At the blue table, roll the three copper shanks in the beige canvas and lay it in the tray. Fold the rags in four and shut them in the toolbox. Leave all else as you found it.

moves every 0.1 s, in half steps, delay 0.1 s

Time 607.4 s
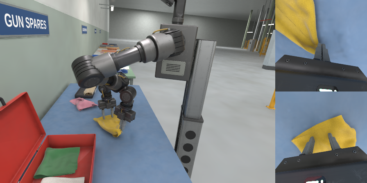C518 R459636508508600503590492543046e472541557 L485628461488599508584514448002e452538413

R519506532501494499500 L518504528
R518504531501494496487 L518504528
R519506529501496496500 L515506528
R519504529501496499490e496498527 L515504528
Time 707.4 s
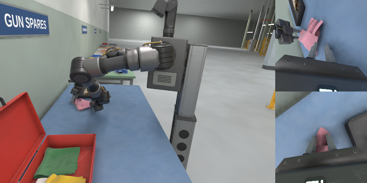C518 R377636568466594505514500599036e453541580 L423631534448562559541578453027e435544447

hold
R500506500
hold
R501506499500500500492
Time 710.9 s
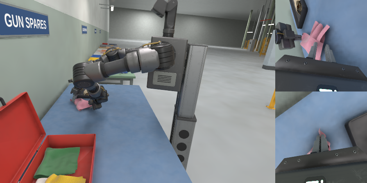C518 R377636568466594505514500599002e453541580 L418632543448561560540579454027e437551449

hold
hold
hold
L499500499500502500487
hold
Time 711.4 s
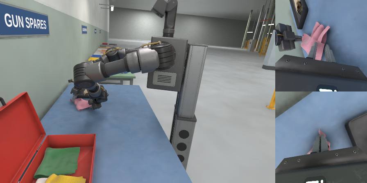C518 R377636568466594505514500599002e453541580 L417632544448561560540579454027e437551450

hold
hold
hold
hold
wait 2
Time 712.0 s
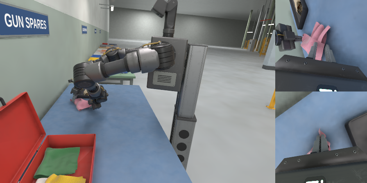C518 R377636568466594505514500599002e453541580 L417632544448561560540579454018e437551450

hold
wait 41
L500502500500500500493
L500502500500500500493
L499502501500500500493
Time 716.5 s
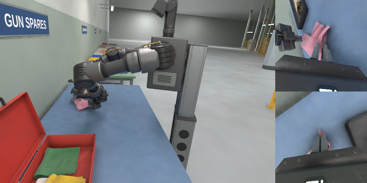C518 R377636568466594505514500599002e453541580 L417632544448561560540579454004e437551450

L499500501500500500495
hold
hold
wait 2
R501490499499502499500 L501484499
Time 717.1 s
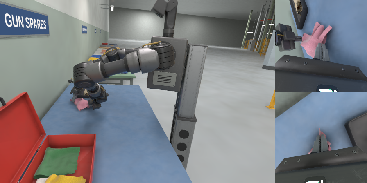C518 R377636568466594505514500599002e453541580 L417632544448561560540579454002e437551450

R503472500499506499500 L503464497500502500500
R504450501499510499500 L504446496500506500500
R509438503497516497500 L505438491500510500500
R514432503497524494500 L510438487499512499500e485444472
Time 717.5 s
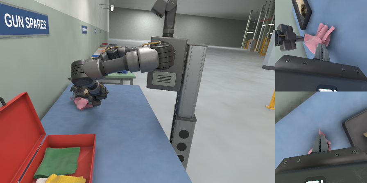C518 R378628568467594506520501598002e452534584 L418624543451561562538579452002e435545446

R518438504497530492500 L510442484500514500500e487442471
R521444504497532492500 L511450483500516500500e491452469
R524448507496534490500 L511454480500516500500e494456463
R527450506496534490500 L512454479500516500500
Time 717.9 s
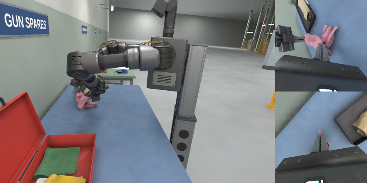C518 R383616569475596510543502590002e452526585 L420612539458562567533579448002e433535440

R530452506497534489500 L512456476500516500500
R528454505497534489500 L512458473500516500500
R530456504496534490500 L511456471500516500500
R530456504496534493500 L509458470500516500500
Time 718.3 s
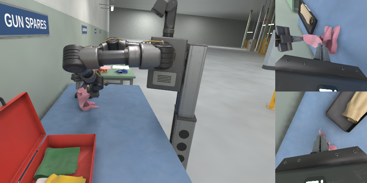C518 R388608570483598512560501580002e452521586 L422605534464561570528579445002e433528432

R534458502494534494500e503466523 L506458470500518500500
R538458501494534494500e506460525 L508458469500518500500
R541460498493534496500e506458522 L506458467500516500500
R544462495494536494500e509456522 L506460462500516500500
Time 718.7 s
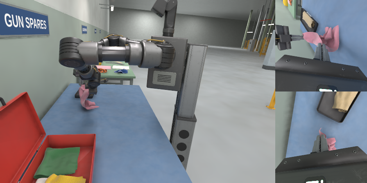C518 R396599570489599511578502562002e453514591 L423595527473561574521579442002e434520423

R544462492491536495500e509458522 L503460462500516500500
R544464489491534495500e509460520 L505462460500518500500
R544464489493534496500e510462521 L502460460500518500500
R544462486494534494500e510458515 L501460462500516500500e523480447
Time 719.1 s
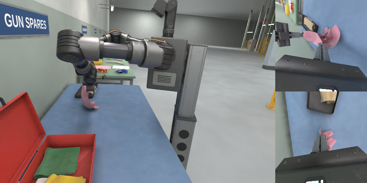C518 R403593568494599509589502545002e455505595 L424588521481561577515579441002e437513413

R542462485494534494500e512460514 L501460462500516500500e523484447
R538460484493534496500e512458511 L498460462500516500500
R532462484493534496500e513460510 L496458463500518500500
R529462484491536497500e514460511 L494458466500518500500
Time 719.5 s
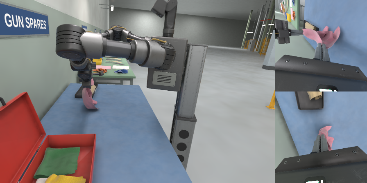C518 R411584565498600505598501520002e457497598 L423580512490561579507579439002e441509404

R527460484490536499500e517460517 L491458466499518499500
R526458481490534499500e517460517 L485458466499518499500
R525458480490534499500e516468515 L481456465500516500500
R522458477490534499500e515476517 L475456465499518501500
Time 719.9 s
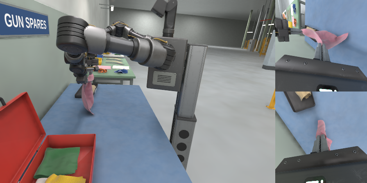C518 R416576561499600499600501497002e461490601 L420571506499561579501579439002e445503398

R521458475492534500500e516474515 L471458464500518500500
R519458474492534500500e516468510 L467456465500518500500
R518460476492532500500e516470510 L468460467500516500500
R515466478492526500500 L474464472500514500500
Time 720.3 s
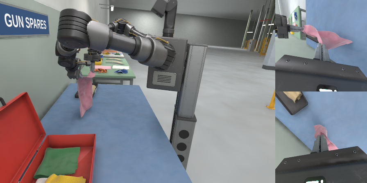C518 R419569556498600494597501477002e464484603 L415564500508562578494579439002e447498396

R510474484494520500500 L480474481500510500500
R505488491 L489486492
R501496499499504499500 L496494499
R500500500
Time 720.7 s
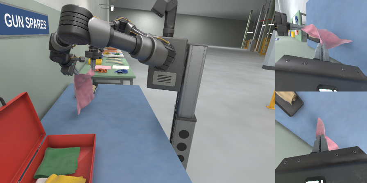C518 R421566554497600492595500469002e465483604 L412560497511562578492579439002e448497396

hold
hold
hold
hold
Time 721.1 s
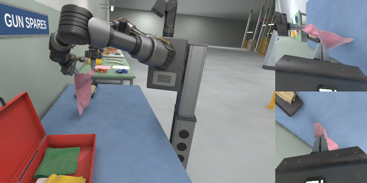C518 R421566554497600491595500468002e464483604 L412560497511562578492579439002e448497396

hold
hold
hold
hold
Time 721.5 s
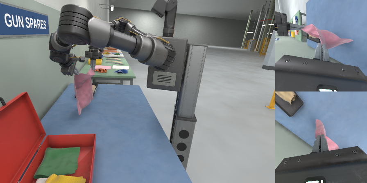C518 R420566554498600491595500469002e464483604 L412560497511562578492579439002e448497396

hold
hold
hold
hold
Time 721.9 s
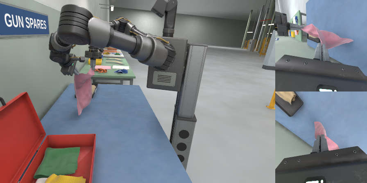C518 R420566554498600491595500469002e464483604 L412560497511562578492579439002e448497396

hold
hold
hold
hold
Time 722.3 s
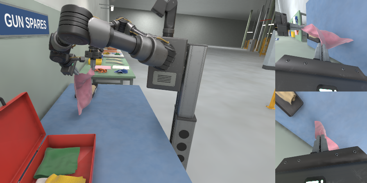C518 R420566554497600491595500469002e464483604 L412560497511562578492579439002e448497396

hold
hold
hold
hold
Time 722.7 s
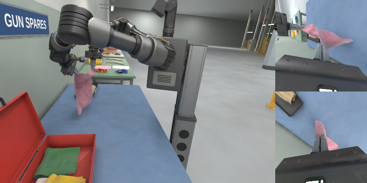C518 R420566554497600491595500469002e464483604 L412560497511562578492579439002e448497396

hold
hold
hold
hold
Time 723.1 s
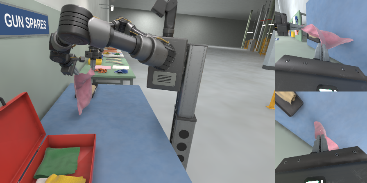C518 R420566554497600491595500469002e464483604 L412560497511562578492579439002e448497396

hold
hold
hold
hold
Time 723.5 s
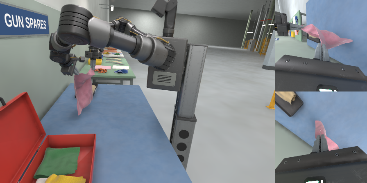C518 R420566554497600491595500469002e464483604 L412560497511562578492579439002e448497396

hold
hold
hold
hold
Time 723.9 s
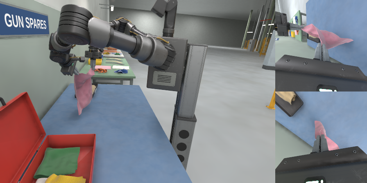C518 R420566554497600491595500469002e464483604 L412560497511562578492579439002e448497396

hold
hold
hold
R503508506 L500512494499502501500
R506520508 L500526489
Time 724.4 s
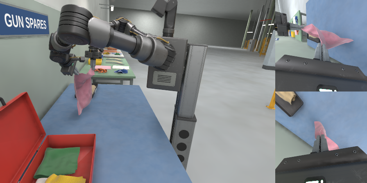C518 R421566555497600491595500469002e464483604 L412561497511562578491579439002e448497396

R513534510 L505542483500502500500
R519542507 L512548484
R530548501501502501500 L527552487
R537548496 L538550492
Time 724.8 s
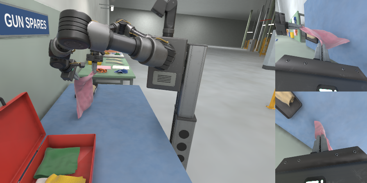C518 R425575556497600492595500468002e464488608 L415571494512562578491579439002e448502394

R542548493 L547548495e507536479
R544546495 L548546496e507540479
R544546495 L547546495
R541544495 L542544493
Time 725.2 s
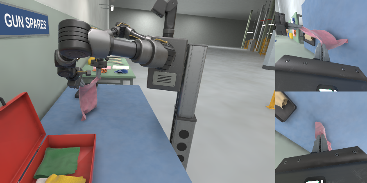C518 R433584555497600492595501468002e463494610 L425580493512562578491579439002e449509390

R541544495 L544546492
R541542495499500499500e497522506 L545546493
R542542493 L547544492
R542542493 L545542493
